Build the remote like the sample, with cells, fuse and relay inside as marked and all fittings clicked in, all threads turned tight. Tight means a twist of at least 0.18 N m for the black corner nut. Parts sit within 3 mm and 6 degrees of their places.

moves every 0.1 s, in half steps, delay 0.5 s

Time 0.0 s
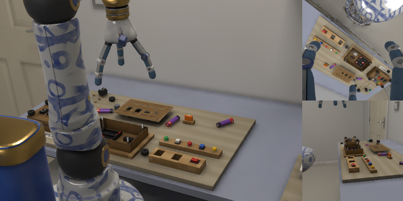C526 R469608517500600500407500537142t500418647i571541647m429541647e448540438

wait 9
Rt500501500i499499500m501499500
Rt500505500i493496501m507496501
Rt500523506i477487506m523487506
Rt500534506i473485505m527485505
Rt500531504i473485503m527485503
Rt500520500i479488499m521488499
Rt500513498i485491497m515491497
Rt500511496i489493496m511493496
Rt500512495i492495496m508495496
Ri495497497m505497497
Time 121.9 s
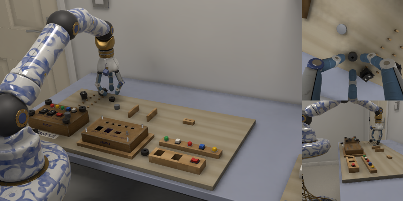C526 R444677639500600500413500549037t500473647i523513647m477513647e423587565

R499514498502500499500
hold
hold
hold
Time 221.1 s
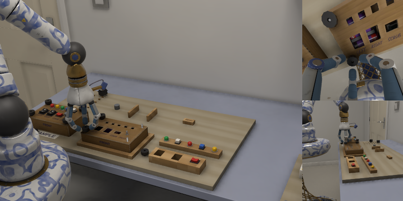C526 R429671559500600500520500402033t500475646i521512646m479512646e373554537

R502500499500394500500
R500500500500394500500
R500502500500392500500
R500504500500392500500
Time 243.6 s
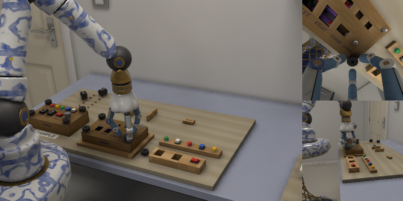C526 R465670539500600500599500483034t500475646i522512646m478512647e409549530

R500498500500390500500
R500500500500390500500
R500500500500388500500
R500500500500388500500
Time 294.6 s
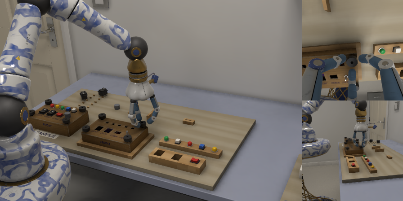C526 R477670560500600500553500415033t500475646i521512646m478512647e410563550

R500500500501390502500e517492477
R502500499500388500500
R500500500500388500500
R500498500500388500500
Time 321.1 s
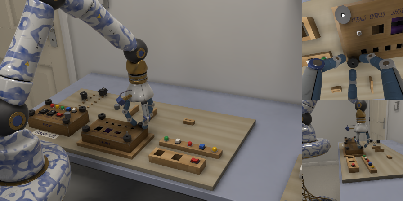C526 R477672560500600500456500590034t500475646i522513646m478512646e426554528

R497500499t500504500i496498500m504498500
hold
Rt500504500i496497500m504498500
Rt500504500i496497500m504498500
Rt500504501i496497500m502499500
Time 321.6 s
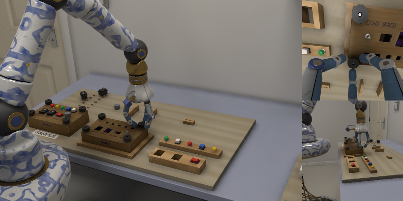C526 R477672560500600500440500580034t500475646i522513646m478512646e427554527

Rt500504501i496498500m499500500
Rt500502499i496498498m505497498
Rt500507495i489493493m513492493
Rt500510494i486491491m517490491
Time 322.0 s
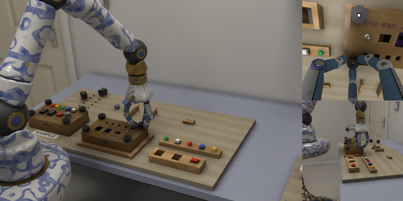C526 R476672560500600500440500580026t500479646i518511646m482511647e427554527

R500500500500508500500i486492492m515492492
R500500500500546500500m514493493
R500500500500586500500
R500500500500604500500t500510495i485493492m514493492
R500500500500608500500t500512494i483492490m516491491
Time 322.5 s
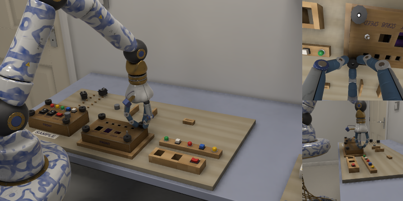C526 R476672560500600500440500580021t500482646i515509646m483509646e427554527

R500500500500608500500t500513493i481491489m518490490e480506526
R500500500500608500500t500514493i480490488m519490489
R500498500500608500500
R500500500500606500500
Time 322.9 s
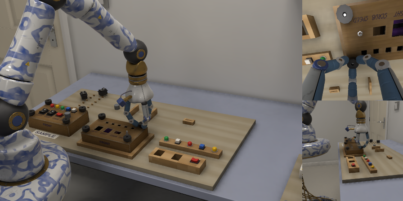C526 R476673560500600500461500592019t500482646i516508646m484509646e426554529

R500500500500606500500
R500498500500608500500
R500500500500608500500e477510530
R500500500500600500500
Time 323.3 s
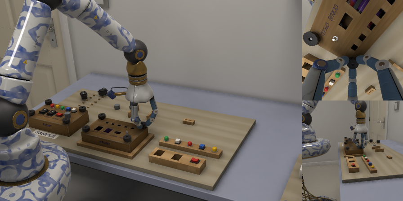C526 R476673560500600500550500587019t500483645i515508646m485509646e422556534

R500498500500562500500
R500498500500522500500
Rt500509496i485494493m512492494
Rt500511495i483494491m513491493
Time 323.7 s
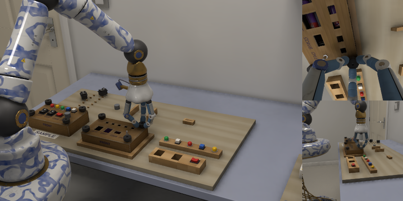C526 R476673560500600500597500523019t500483645i516508646m485509646e418557539

Rt500512494i480492489m515490491
R500500500500520500500t500514493i479491488m517489490
R499500498500560500500
R500498500500570500500t500512494i481493490m515490492
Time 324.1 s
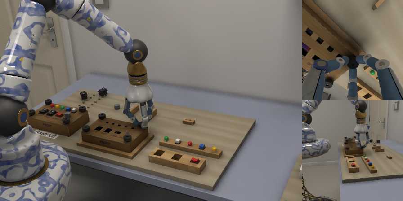C526 R476673560500600500597500475019t500483645i516508646m485509646e416559543

R500498500500540500500t500509496i484495492m511491494
Rt500511495i481495491m512488493
Rt500512494i479495490m513486491
R500500500t500514493i477494488m515485489
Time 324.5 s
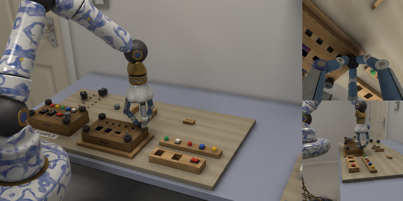C526 R476673560500600500595500469019t500483645i516508646m485509646e415559543

R500500500500506500500
R500500500500540500500i477495488
R499498498500574500500m515484489
R499498498500558500500
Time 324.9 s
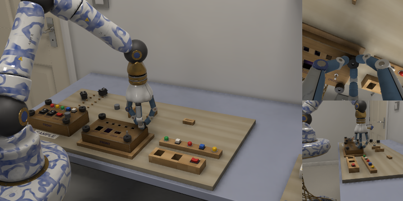C526 R476673560500600500581500441019t500483645i517507646m486511646e414560546

R499500498500524500500i477498488m514482489
Ri476499488
Ri476500489m512481490
hold
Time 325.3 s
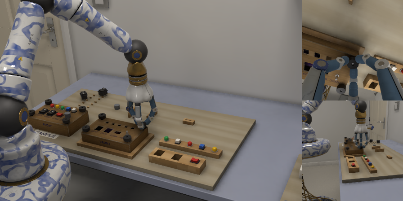C526 R476673560500600500577500436018t500483645i516506646m486511646e413561547

R499500498500512500500t501513493i475501488m512480489
R499500498500538500500e489512517
R497498499500546500500t501514493i475502488m512479489
R497500499500526500500
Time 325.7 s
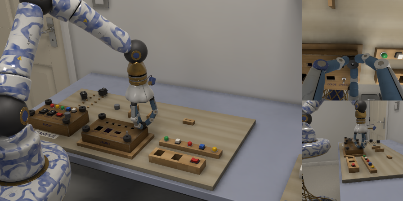C526 R476673560500600500552500415018t500483645i516504645m487512646e412562548

Rt501513493i474503488m511478489
hold
Rt501513494m511477489
R497500499500506500500
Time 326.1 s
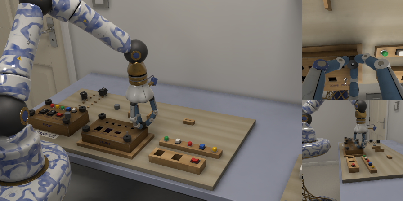C526 R477673560500600500541500409018t500483645i516504645m487512646e411563550

R497500499500528500500
R497500499498548501500
R497500499498536501500t501513493i474504488
R497500499500514500500
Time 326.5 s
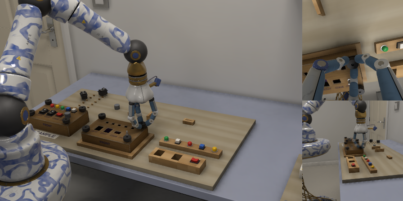C526 R477673560500600500531500405018t500483645i516504645m487512646e410564551

hold
hold
Rt501511495i479499490m513483490
R497498499t500505498i490501497m505493497
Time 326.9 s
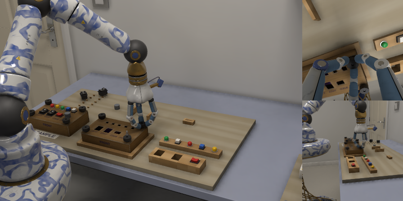C526 R477673560500600500513500401018t500483645i516504645m486512646e409565553

Rt500499500i500501500m499500500
Rt500499500i500502500
R499498498t500498500i500502500m497500500
Rt500498500i500503500m497500500
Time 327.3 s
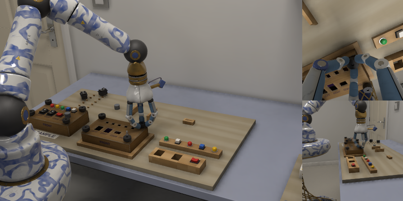C526 R477673560500600500507500400018t500484645i516504645m486512646e409565553

Rt500496500i503504500m495502500
Rt500494500i504507500m495501500
Rt500495501i503508500m495500500
hold
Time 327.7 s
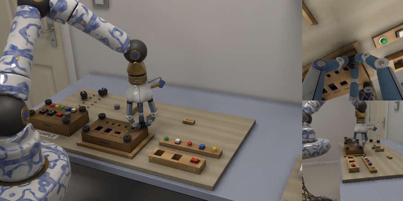C526 R476673560500600500507500400022t500482645i519503646m486514646e409565553

Ri500502501
hold
hold
R500484500m499499501
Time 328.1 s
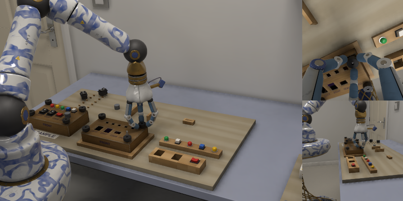C526 R476672560500600500507500400030t500477646i521508646m481514646e409565553

R500470500
R500476500
hold
R500500500
hold
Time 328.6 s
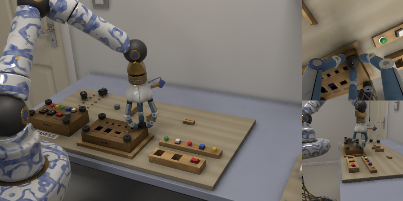C526 R476672560500600500507500400035t500474646i523513647m478514646e409565553

Rt500499501i500501500
Rt500491503i507504502m493504502
Rt500474505i523513504m478513504
Rt500458502i538522502m462522502
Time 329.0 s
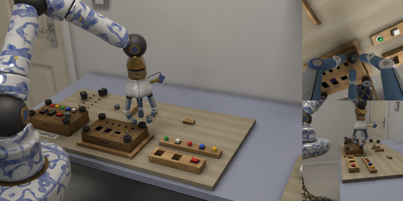C526 R476668560500600500507500400035t500474646i522513647m477513647e407563552

Rt500459498i540523498m460523498
Rt500469495i528517495m472516495
hold
Rt500493498i505503498
hold
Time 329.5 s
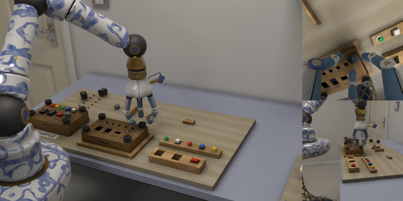C526 R476668560500600500507500400054t500464650i530517649m470517649e407563552

Rm499501500
R507494492500496500500t500511500i495497500m505497500
R518484479500488500500t500513500i490494500m510494500
R530484463500478500500t500511500i491494500m510494500
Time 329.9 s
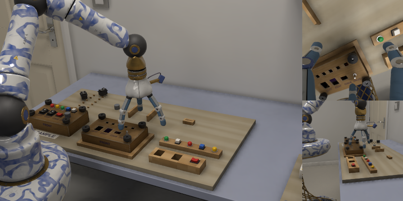C526 R476668560500600500507500400142t500420647i569540647m431540647e407563552

R539492450500470500500t500507499i491495499m509495499
R543498445500468500500t500506500i491495500m509495500
R545498444500466500500t500505500i491495500m510495500
R547498443500466500500t500505500i490494500m510494500
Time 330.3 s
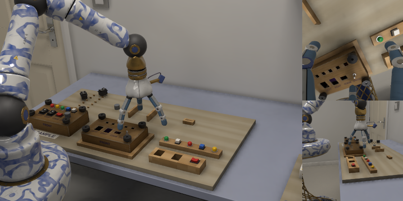C526 R477668559500600500508500400142t500420647i569540647m430540647e408563551

R547500443500466500500t500506500i490495500m510494500
R545500444500468500500t500507500i490494500m510494500
R544498443499468498500t500508500i490494500m510494499
R544498443499466498500t500508500i490494496m510494495
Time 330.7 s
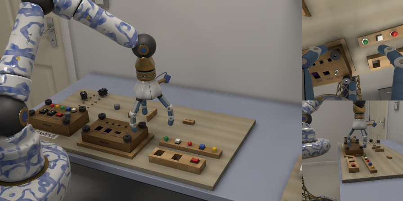C526 R485666550500600500528500404115t500434647i557533647m444532647e415561547

R545500444500466500500t500509500i490494491m510494490
R545500444500466500500t500508500i489494487m511494488e542512477
R545500444500466500500t500510496i490494490m510494491
R543504445499468498500t500511491i492496494m503498495
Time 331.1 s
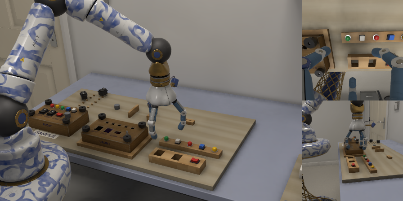C526 R495666537499600500551500414092t500441647i545526647m456526647e425562541

R543514448499470498500t500512488i497498498m503499498
R533528460500476500500t500512490i498499499m503499499
R519544476502486499500t500509496m501499500
R506540490t500501503i494497498m505497498
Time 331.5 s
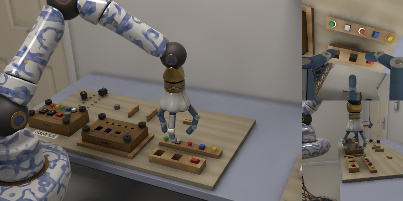C526 R505666525499600500572500430063t500452647i531518638m469517637e435563535

R501518497499498498500t500494504i499499500m501499500
Rt500500497
R500498500500500500500t500504495i502501501
hold
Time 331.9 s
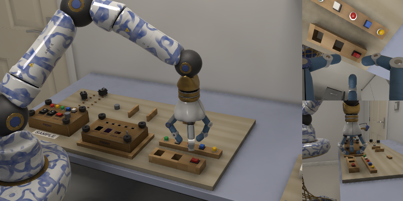C526 R514669514499600500585500448044t500467635i525514633m475515633e444567530

Rt500503499
R502512504t500502500
R504532507500498500500
R506540506
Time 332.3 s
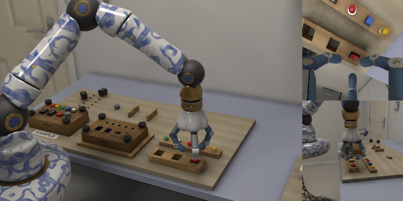C526 R515674513500600500587500451040t500467636i522513632m477513632e447570529

R502536504
R500524500
R500510500
R500502500
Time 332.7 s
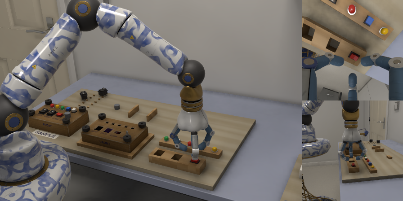C526 R515675513500600500587500451038t500472632i523513633m477513632e448570529

hold
hold
Rt500505500i496497500m504498500
R499502498
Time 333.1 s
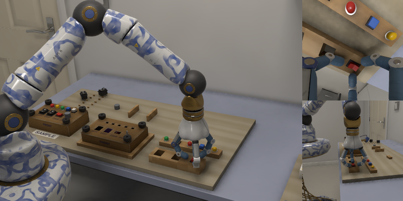C526 R516683514500600500587500451037t500473633i523513633m477513632e451574530

R499502498500498500500i496498500m504498500
Rt500503500i496498500m504498500
Ri496498500m504498500
Rt500503500i496498500m504498500
Rt500503500i496498500m504498500
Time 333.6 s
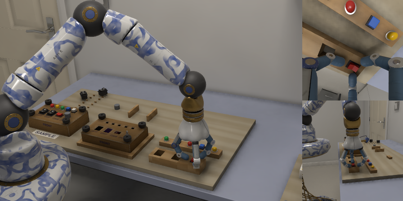C526 R516683514500600500587500451033t500476633i522512633m479512632e451574530

R500500500t500504500i500500501m500500501
R500494500t500504500
R500486500t500504500i500501500
R500478500t500500499i496498498m503498498
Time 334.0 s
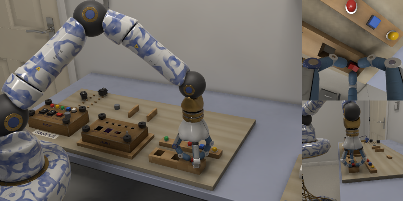C526 R515683514500600500588500452023t500479632i517510632m483510632e451574530

R500476500t500502498i493496496m507496496
R500484500t500505497i490494494m510494494
R500494500t500505497i492495495m508495495
Rt500502502i500500503m500500503
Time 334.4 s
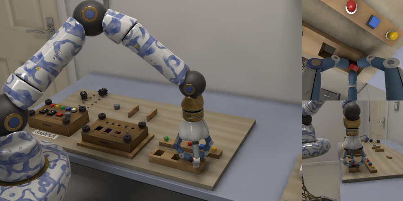C526 R515682514500600500588500452020t500484633i517509633m484510633e450574530

Rt500501503i500500505m500500505
Rt500502503
R500498500t500504501i497498501m503498501
R500480500t500505500i495498500m505497500
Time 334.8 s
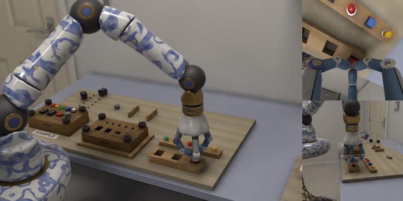C526 R515678514500600500588500452006t500488630i509505629m491505629e449572529

R496458502t500505500i496498500
R477446517t500503498i496498497m504498497
R453444532t500504497i495497496m505497496e443458512
R433460545e432456516
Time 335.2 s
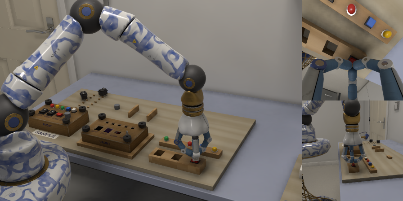C526 R515678514500600500588500452003t500490633i508504633m492505633e449572529

R419480552503500501500e428458513
R411492559e427460507
R408498560
R408500560500502500500
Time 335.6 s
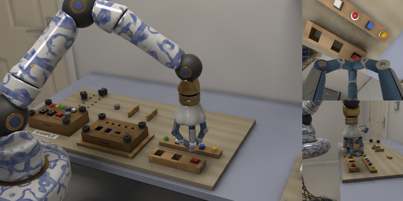C526 R514671515500600500588500452000t500493634i507504634m493504634e444567529

R408500560
R408500560503500501500
R409500562
R410500561
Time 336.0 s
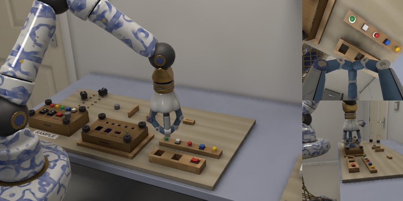C526 R494665528501600502588500452000t500493634i507504634m493504634e429558532

R411502559501500502500
R432518543
R458532527503500501500
R482526512
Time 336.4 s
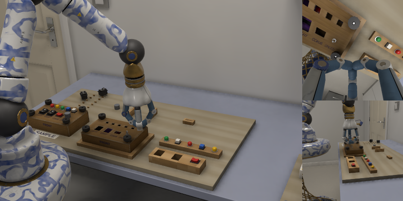C526 R474665541502600502587500451000t500493634i507504634m493504634e413551530

R495508503
hold
hold
hold
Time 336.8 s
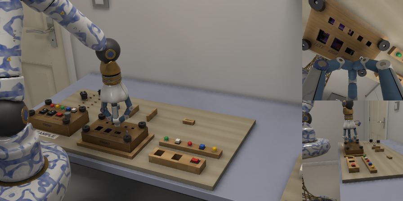C526 R457668552502600503587500451000t500493634i507504634m493504634e403548528

hold
R524494485t500502498i496498497m504498497
R551490468498500501500t500494499i504502498m496502498
R574494452t500485499i513507499m487508499
R585498443t500481501i516509500m484510500e551518518
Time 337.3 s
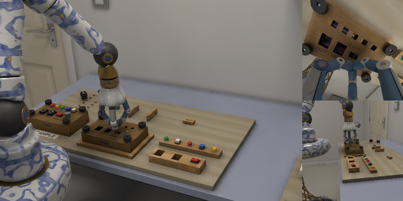C526 R455670553501600504587501452000t500493634i507504634m493504634e403548529

R591500440497502499500e555522518
R592500440t500494500i507504500m493504500e563526512
R592500440e566528505
R591498438t500500499
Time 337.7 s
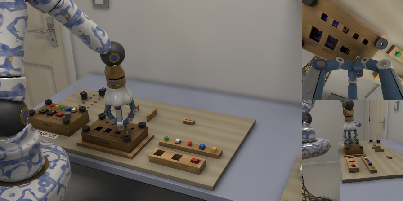C526 R463669548501600503587501452003t500489633i508505632m492505632e405549529

R591498438497500499500
R592500440
R591500440
R587504442497500499500
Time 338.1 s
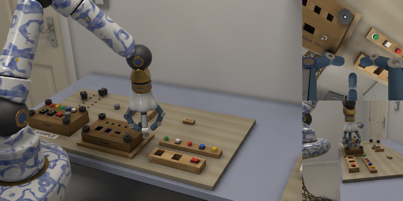C526 R483669535500600502587501451036t500473633i522513633m477513633e418553533

R563520457
R539534475
R517524489
R504508498
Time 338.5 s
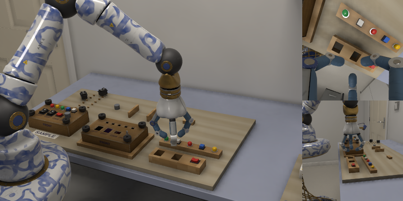C526 R503669522500600501587501451037t500473633i523513633m477514633e434561532

hold
hold
R503522501
R503542501
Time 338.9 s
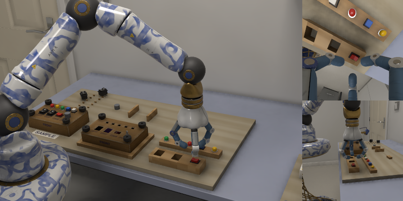C526 R515674514499600500587501451037t500473633i523513633m477514633e447569529

R501542502
R498532501
R499518498
hold
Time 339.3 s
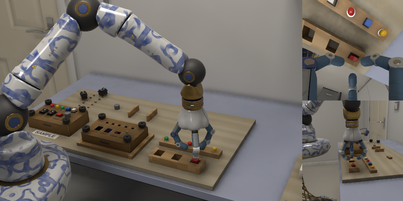C526 R516674514500600500587500451037t500473633i523513633m477514633e447570529

hold
hold
Rt500506500i496498500m504498500
hold
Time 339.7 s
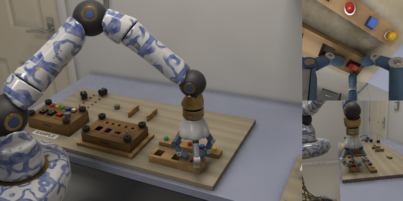C526 R516682514500600500587500451037t500473633i523513633m477514633e450574530

Ri496498500m504498500
Rt500503500i496498500m504497500
Rt500503500i496498500m504497500
Ri496497500m504497500
Rt500503500i496497500m504498500
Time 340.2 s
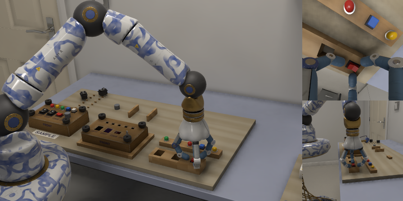C526 R516683514500600500587500451033t500476633i521512632m478513633e451574530

Rt500504500i500499500m501500500
Rt500499500i499500500
Rt500501498i495498497m505498497
Rt500503497i492496495m508496495
